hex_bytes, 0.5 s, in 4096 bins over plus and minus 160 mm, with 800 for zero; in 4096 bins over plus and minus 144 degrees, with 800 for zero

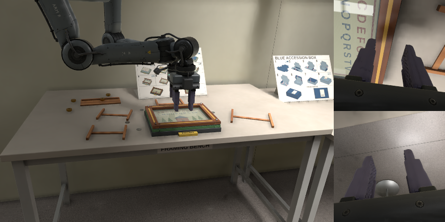R 68 328 871, 0 100 0, 98 0 22, 43. L 44 393 1188, 2 100 0, -21 0 98, 40. Base. Camera 485, 1 37 93, 100 -3 0

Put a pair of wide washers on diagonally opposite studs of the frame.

C0C4739808008008008ABBC39D97A67FE8048008A7800800800
